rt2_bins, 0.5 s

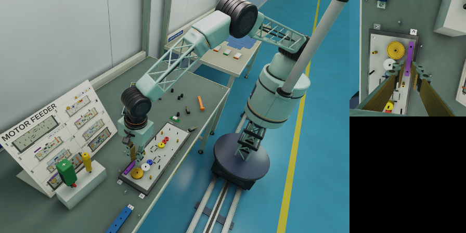R 470 911 863, 0 0 -100, 100 0 0, 20. Base. Camera 113 1393 1705, 28 -68 -68, -86 -49 13

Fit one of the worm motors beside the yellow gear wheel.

0 102 49 143 128 128 106 209 128 128 128
